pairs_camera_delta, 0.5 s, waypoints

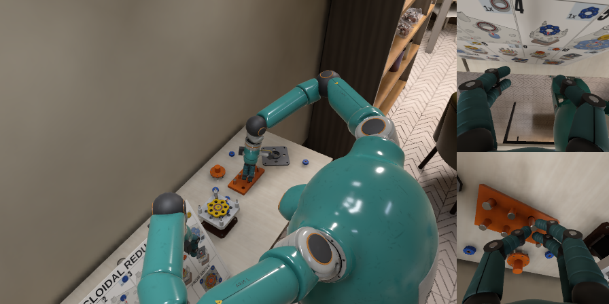R 72 90 1405, -10 76 64, -9 64 -76, 2, tips 0 -10 146, 12 12 147, -12 6 146. L -119 294 951, 4 73 68, 58 -57 58, 73, tips 0 46 146, 12 -44 147, -12 -45 147. Base. Camera 1082, -2 -73 -69

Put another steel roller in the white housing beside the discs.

R: position x=-24 y=-10 z=-92 rotation rx=+0.3 ry=+0.4 rz=-0.4 grip=-2 thumb thumb_x=+0 thumb_y=+4 thumb_z=-1 index index_x=+0 index_y=-5 index_z=-2 middle middle_x=+0 middle_y=+0 middle_z=+0 | L: position x=+0 y=+0 z=+0 grip=-1 thumb thumb_x=+0 thumb_y=+0 thumb_z=+0 index index_x=+0 index_y=+0 index_z=+0 middle middle_x=+0 middle_y=+0 middle_z=+0 | base forward=+0 left=+0 turn_left=+0.0
